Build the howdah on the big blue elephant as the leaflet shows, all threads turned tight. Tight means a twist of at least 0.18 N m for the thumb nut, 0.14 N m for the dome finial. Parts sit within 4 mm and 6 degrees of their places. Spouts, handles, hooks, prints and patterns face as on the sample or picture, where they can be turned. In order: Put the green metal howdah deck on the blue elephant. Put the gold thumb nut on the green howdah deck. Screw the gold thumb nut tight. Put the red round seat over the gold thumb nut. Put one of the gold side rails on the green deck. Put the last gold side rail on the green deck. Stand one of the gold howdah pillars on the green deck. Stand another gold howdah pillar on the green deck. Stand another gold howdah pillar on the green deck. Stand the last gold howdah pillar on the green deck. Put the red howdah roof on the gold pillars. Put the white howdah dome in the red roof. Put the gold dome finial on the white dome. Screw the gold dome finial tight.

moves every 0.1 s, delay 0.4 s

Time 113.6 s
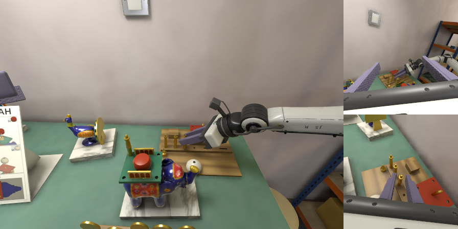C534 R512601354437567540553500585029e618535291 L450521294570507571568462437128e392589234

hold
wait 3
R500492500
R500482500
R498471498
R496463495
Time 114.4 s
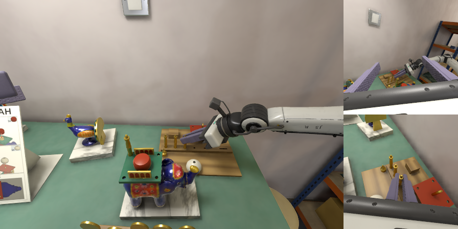C534 R512601354437567540553500585011e618535291 L450521294570507571568462437128e392589234

R492456489500497500500
R488452483500493500500e500485497
R485451479500490500500e497483499
R483453476500489500500e495485501
R480457472500489500500e493486503
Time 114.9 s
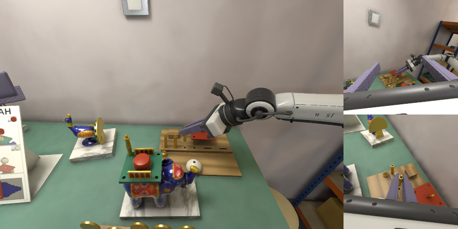C534 R511584351437567539552500585011e619530289 L450521294570507571568462437128e392589234

R477462468500488500500e490485505
R473469463500488500500
R470476460499488501500
R469484457499489501500
R468491455500489500500
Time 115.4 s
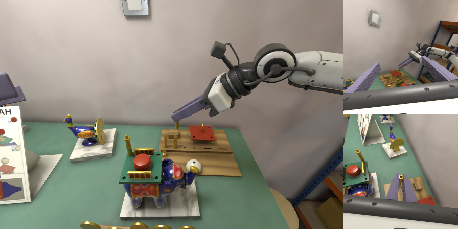C534 R501560337431567526534499594011e617522290 L450521294570507571568462437128e392590234

R468497455500488500500e481486510
R469501456500489501500
R472504460500492501500
R476506465500494500500
R482511475
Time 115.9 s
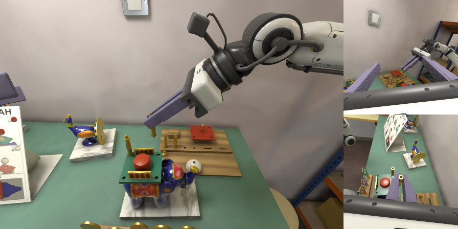C534 R485553313427568510513500599011e608515295 L450521294570507571568462437128e392590234

R489515485
R495515493
R499514498
R500508500
R500503500
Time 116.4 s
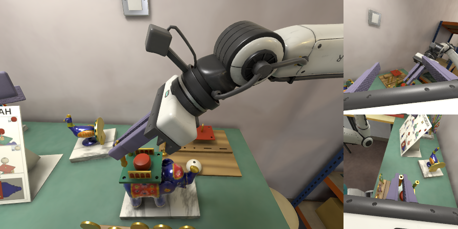C534 R473557297426568504504499600011e598509299 L450521294570507571568462437128e392589234

hold
hold
R500501500
R501503500
R501504500
R500504500
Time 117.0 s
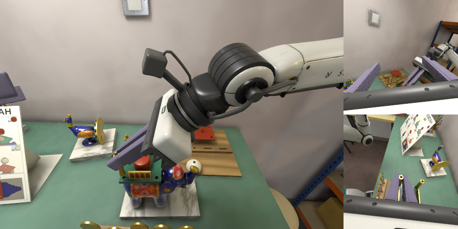C534 R473561296426567503504500600011e598510300 L450521294570507571568462437128e392589234

R500504500
R500504500
R500504500
R500505500
R500505500
